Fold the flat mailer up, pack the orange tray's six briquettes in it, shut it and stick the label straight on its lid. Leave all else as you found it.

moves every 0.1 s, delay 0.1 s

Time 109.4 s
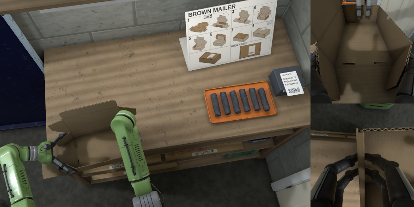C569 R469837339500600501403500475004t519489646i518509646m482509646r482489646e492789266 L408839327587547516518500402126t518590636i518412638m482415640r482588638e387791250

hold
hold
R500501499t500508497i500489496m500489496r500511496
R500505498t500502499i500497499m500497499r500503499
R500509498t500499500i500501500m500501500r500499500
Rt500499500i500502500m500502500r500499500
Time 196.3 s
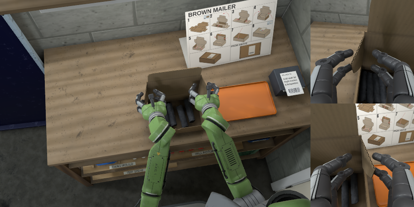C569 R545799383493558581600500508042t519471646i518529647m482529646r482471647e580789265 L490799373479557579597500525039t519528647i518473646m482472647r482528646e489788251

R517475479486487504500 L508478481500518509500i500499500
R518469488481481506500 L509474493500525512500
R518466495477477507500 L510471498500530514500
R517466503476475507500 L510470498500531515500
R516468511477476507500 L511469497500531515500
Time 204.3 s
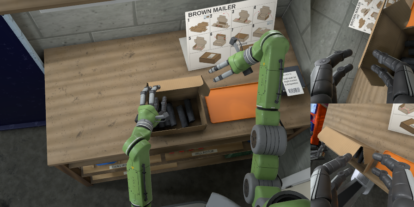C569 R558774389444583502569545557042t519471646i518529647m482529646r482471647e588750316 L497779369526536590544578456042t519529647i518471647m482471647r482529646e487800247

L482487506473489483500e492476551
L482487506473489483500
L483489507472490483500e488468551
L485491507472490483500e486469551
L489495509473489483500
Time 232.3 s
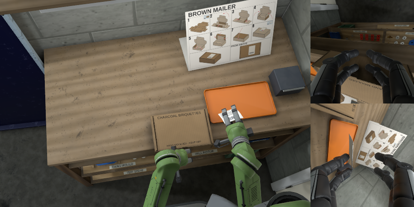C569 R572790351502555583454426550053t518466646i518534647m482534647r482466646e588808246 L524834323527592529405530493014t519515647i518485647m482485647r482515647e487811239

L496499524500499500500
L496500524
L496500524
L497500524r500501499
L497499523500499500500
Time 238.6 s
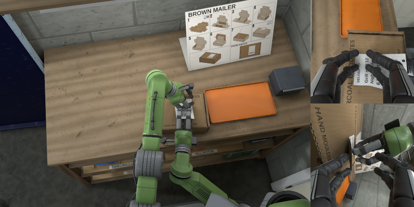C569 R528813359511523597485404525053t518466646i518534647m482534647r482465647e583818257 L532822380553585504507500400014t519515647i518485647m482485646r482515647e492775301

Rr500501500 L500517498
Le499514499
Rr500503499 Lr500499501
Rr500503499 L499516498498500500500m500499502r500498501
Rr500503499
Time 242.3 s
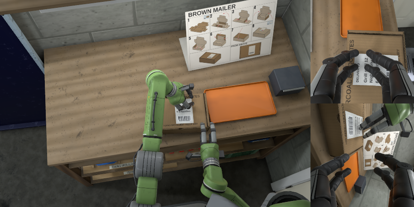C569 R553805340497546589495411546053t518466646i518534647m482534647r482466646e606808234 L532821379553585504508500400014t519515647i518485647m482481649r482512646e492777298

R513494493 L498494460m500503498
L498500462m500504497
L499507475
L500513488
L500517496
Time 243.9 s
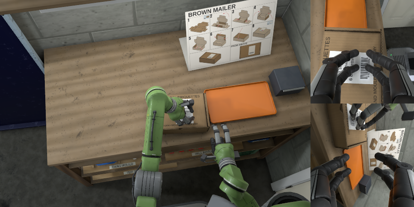C569 R558803337493550586497413550053t518466646i518534647m482534647r482466646e606806230 L532822363553585505508501400014t519515647i518485647m482486646r482514646e491783285

R500501501
Re497507504 L500510498t500502500i500498500m500494503r500504501
L499500498t500508500i500492500m500487503r500511501
L497487498t500513500i500487500m500479502r500519501
L488478497500499499500t500515500i500484500m500472501r500521500
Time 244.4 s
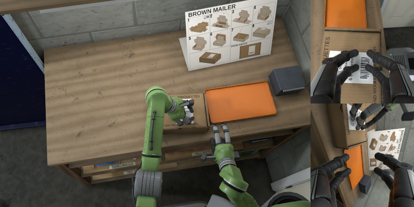C569 R558803337493550586497413550053t518466646i518534647m482534647r482466646e606807230 L531822363553585504508500400022t519520647i518482647m482482647r482519647e491782285

L475475495500497497500m500484499r500511499
L459481491500496496500m500497498r500504499
L446485489501495496500m500504499
L440487488501494495500m500505499r500499500
L438488488500494495500i500499500
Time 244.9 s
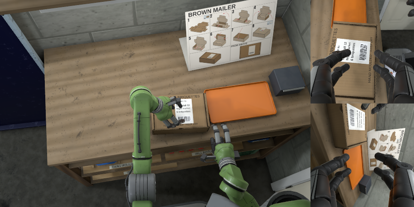C569 R558803337493550586497414550053t518466646i518534647m482534647r482466646e606807230 L516812360556582508513501401049t519532647i518468647m482464647r482534647e485779281

L438489489500495495500
L440489489500495496500
L450491490500495497500
L462493492500496498500
L478496495
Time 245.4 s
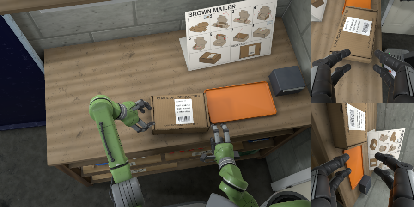C569 R558803338493550586497414550053t518466646i518534647m482534647r482466646e606807230 L487806355562577515523500403049t519533647i518467647m482467646r482533647e474775275

hold
L500499499500500500500
hold
hold
R500499499
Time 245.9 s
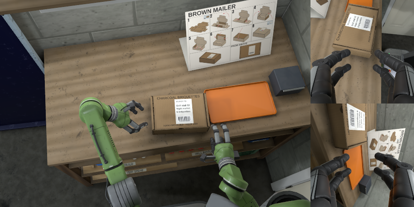C569 R558803338493550586497414550053t518466646i518534647m482534647r482466646e606807230 L481805354563576516525500403049t519533647i518467647m482467646r482533647e472774275

hold
L500500499
hold
hold
hold
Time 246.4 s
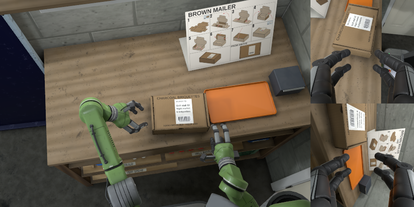C569 R558803338493550586497414550053t518466646i518534647m482534647r482466646e605807230 L481806354563576516525500403049t519533647i518467647m482467646r482533647e472774275

hold
hold
hold
hold
hold
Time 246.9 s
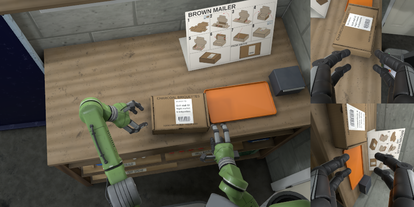C569 R558803338493550586497414550053t518466646i518534647m482534647r482466646e605807230 L481806354563576516525500403049t519533647i518467647m482467646r482533647e472774275

done
